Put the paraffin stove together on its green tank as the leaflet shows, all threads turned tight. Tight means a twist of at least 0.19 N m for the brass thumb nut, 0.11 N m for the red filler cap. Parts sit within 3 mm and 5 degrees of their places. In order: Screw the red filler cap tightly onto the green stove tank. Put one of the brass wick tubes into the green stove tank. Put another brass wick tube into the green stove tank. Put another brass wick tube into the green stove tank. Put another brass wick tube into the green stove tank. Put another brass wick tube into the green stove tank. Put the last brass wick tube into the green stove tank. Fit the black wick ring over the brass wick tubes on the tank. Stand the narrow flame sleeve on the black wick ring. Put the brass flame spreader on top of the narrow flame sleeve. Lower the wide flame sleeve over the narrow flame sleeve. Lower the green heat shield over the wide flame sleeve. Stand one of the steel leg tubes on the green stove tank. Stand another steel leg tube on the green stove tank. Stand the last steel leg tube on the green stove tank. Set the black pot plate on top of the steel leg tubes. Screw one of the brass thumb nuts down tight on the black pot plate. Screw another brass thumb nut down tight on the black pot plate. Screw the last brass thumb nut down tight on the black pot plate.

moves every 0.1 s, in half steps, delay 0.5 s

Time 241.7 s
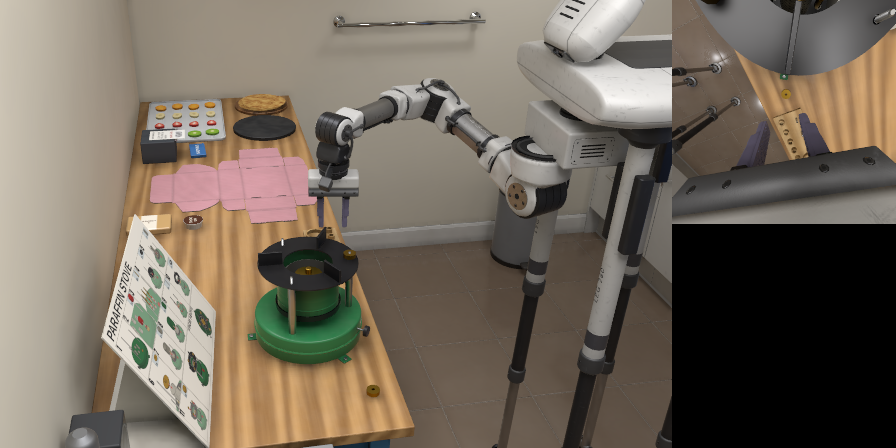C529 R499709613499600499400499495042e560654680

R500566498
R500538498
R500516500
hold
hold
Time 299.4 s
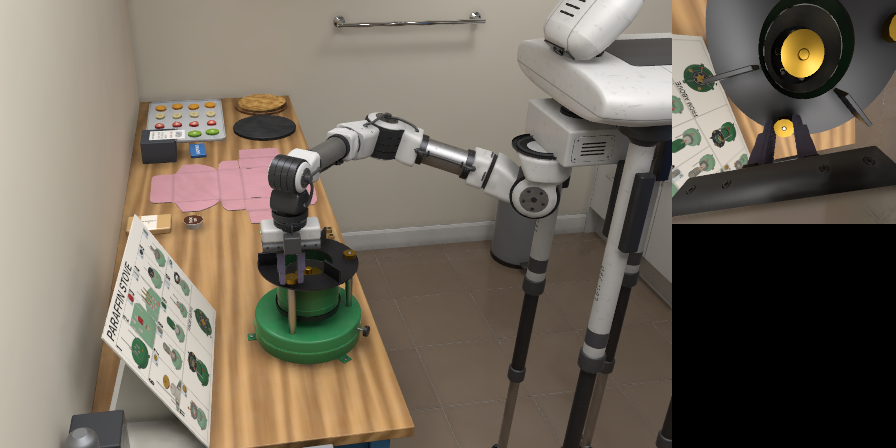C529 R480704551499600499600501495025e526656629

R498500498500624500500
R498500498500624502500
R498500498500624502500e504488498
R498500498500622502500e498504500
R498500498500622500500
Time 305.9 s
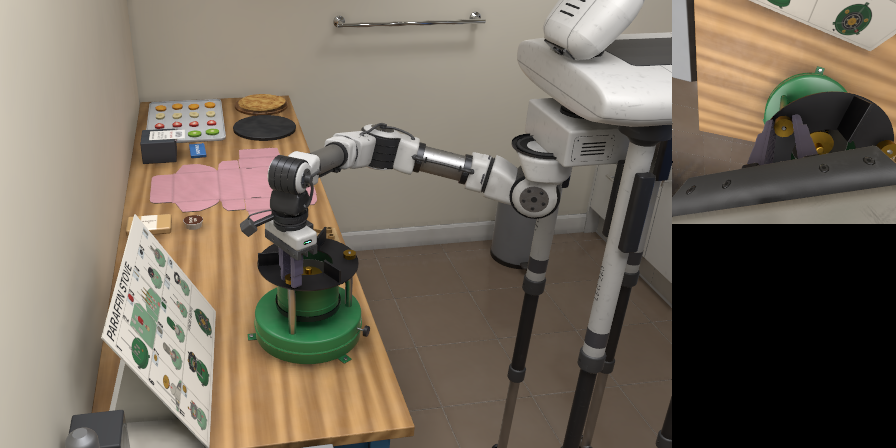C529 R480704551499600499446500584025e524664629

R500500498500622500500
R500500498500622500500
R500500498500622500500
R500500498500624500500
R500500498500624500500
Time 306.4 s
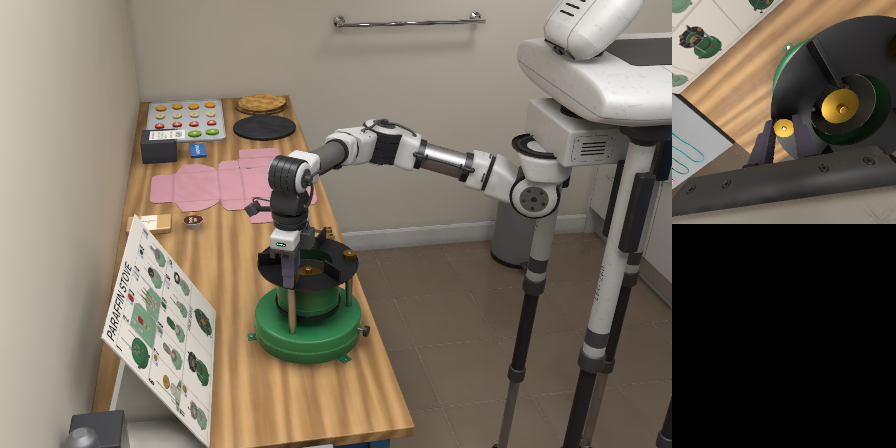C529 R480704551499600499544501590025e525660629

R500500498500622500500
R500500498500622500500
R500500498500622500500
R500500498500624500500
R498500498500624500500
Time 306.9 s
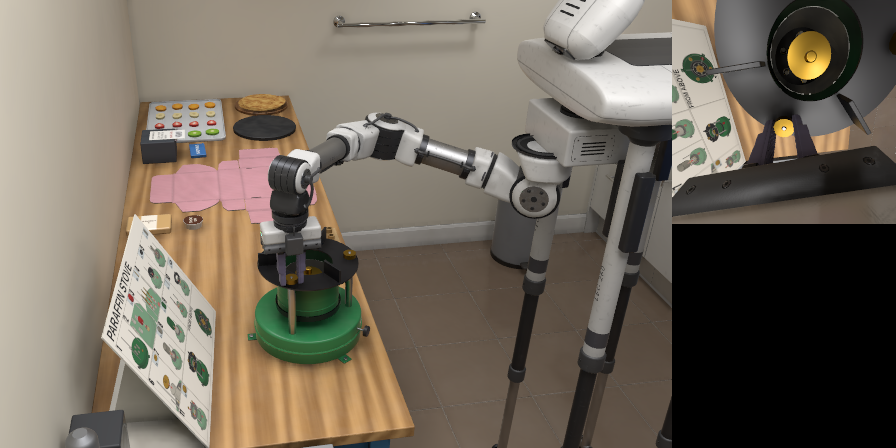C529 R480705551499600499600501506025e526657629

R498500498500622500500
R498500498500622500500
R498500498500624500500e504488498
R498500498500624500500e500502500
R498500498500622500500
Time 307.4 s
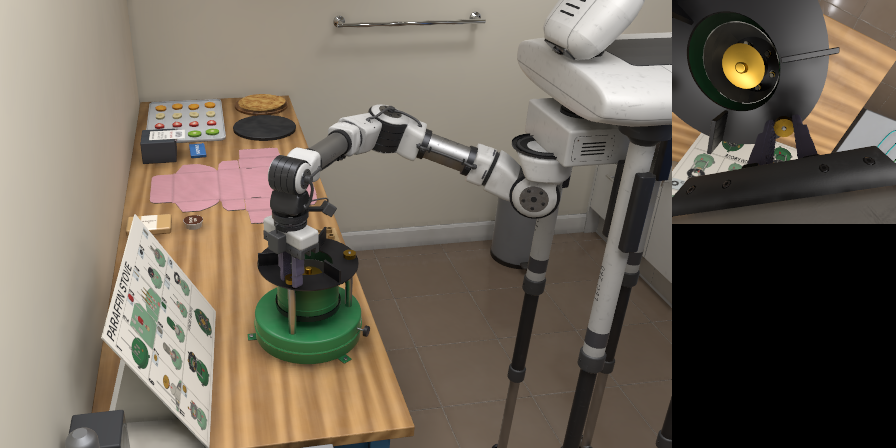C529 R480705551499600499563500422025e527653629

R498500500500622500500e500502500
R498500500500624500500e498506500
R498500500500624500500
R500500500500622500500
R500500500500598500500
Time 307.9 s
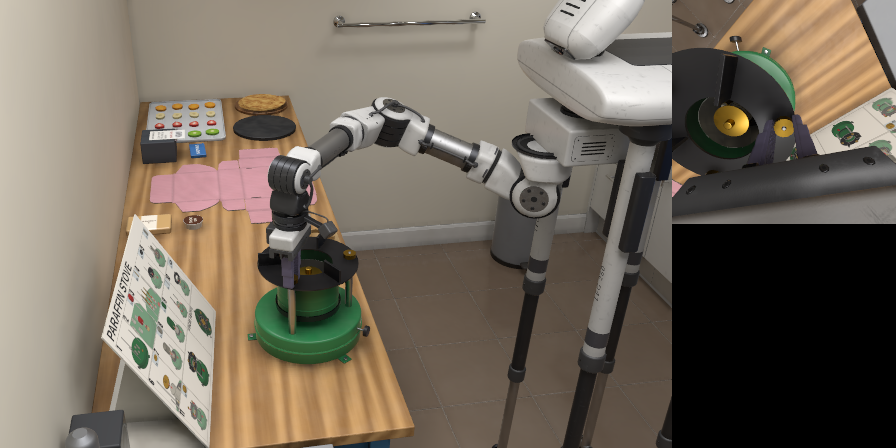C529 R480705551500600499453499412025e528649628

R500500500500552500500
R500500500500516500500
hold
hold
R500500500500500500510
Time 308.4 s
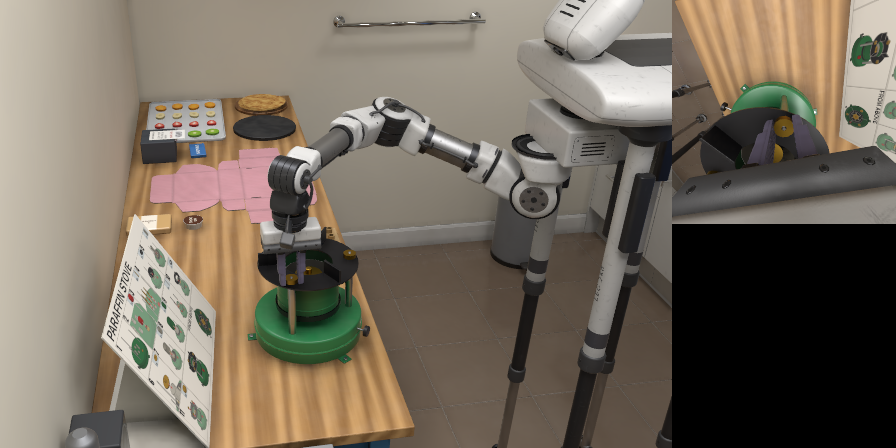C529 R480705550499600499400499496025e529647628

hold
hold
hold
hold
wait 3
R500500500500492500500
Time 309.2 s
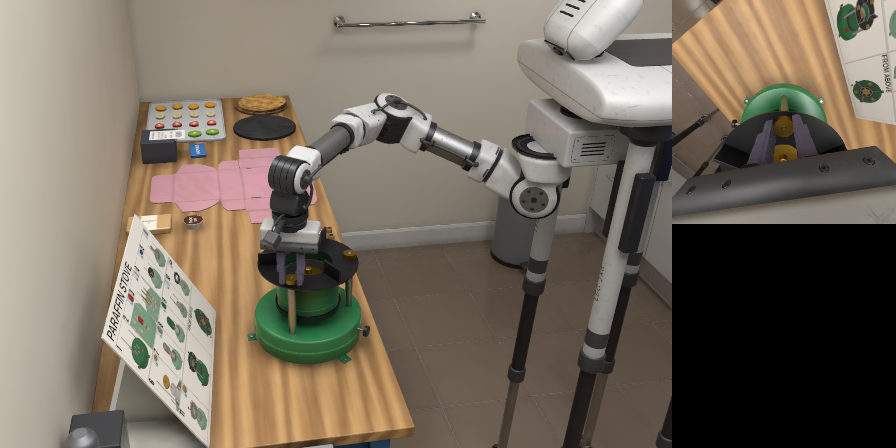C529 R480705550499600499400500510025e529647628

R500500500500454500500
R500500500500410500500
R498500500500384500500
R500500500500378500500
R500500500500376500500
R500500500500376500500
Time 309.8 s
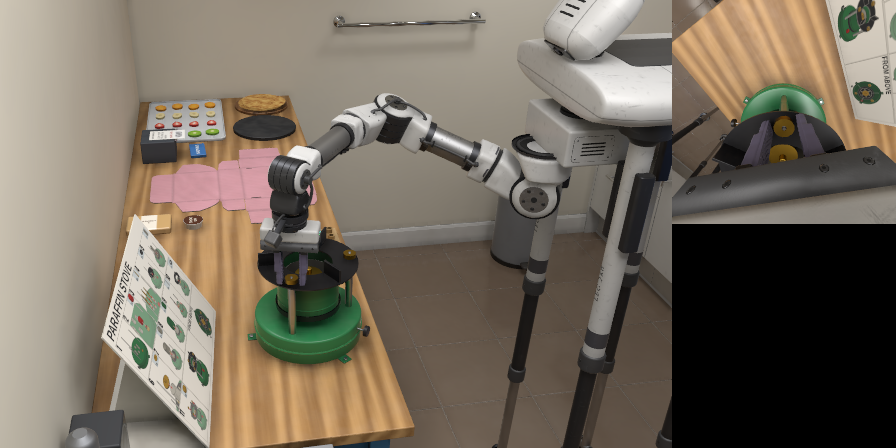C529 R480705550499600499400499499035e529647628

R500500500500378502500
R500500498500378502500
R500500500500378500500
R500500500500376500500
R500502500500376500500
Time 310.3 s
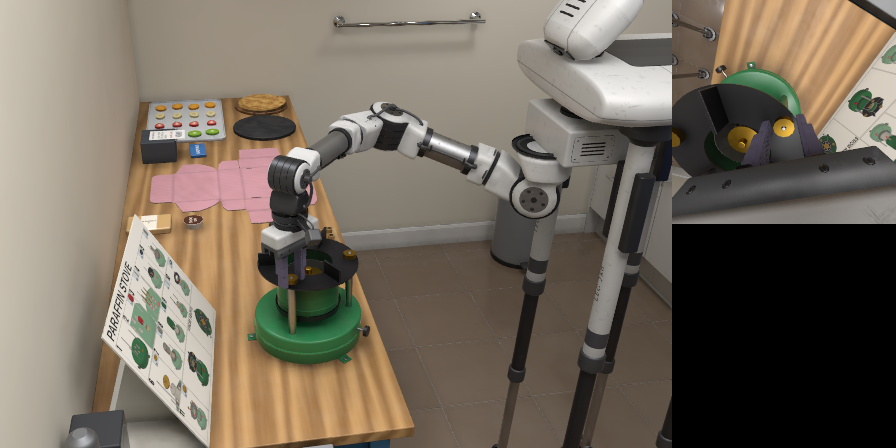C529 R480705551500600499441499419035e528652629

R500500500500378500500
R500500500500378500500
R500500500500378500500e494522499
R500500500500376500500
R500500500500376500500
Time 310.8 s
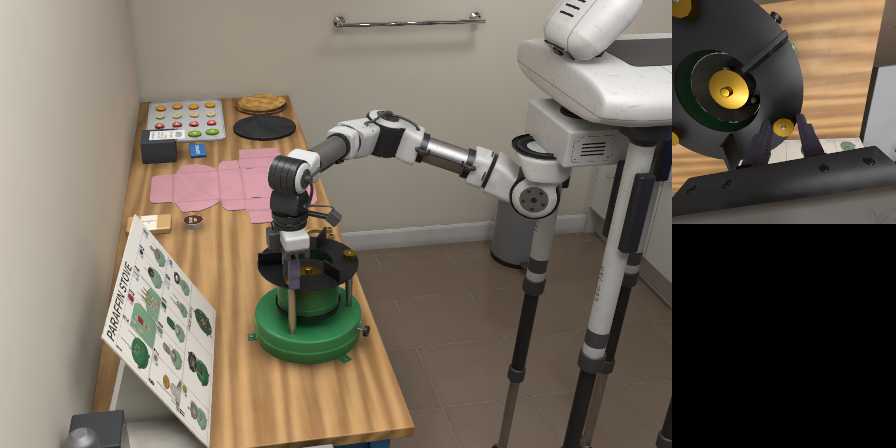C529 R480705550499600499551500414035e526657629

R500500500500378500500
R500500500500378500500
R500500500500378500500
R500500500500378500500
R500500500500378500500
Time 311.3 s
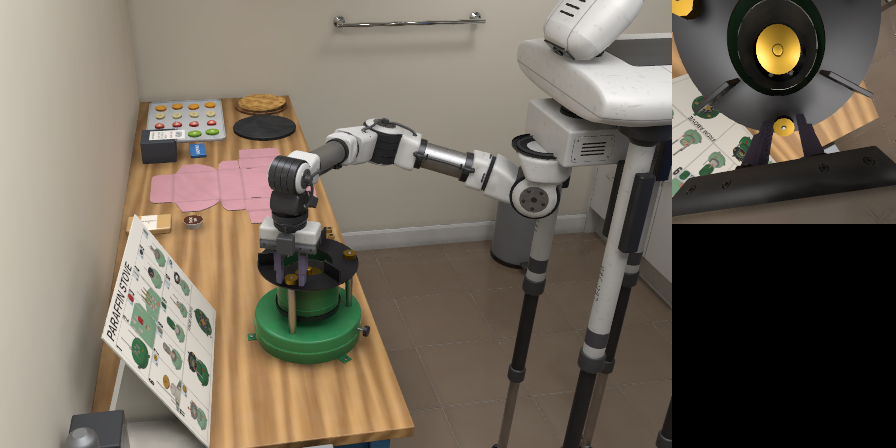C529 R480705551499600499600501491035e525661629

R500500500500376500500
R500500500500376500500e502492502
R500500500500378500500
R500498500500378500500
R500500500500384500500
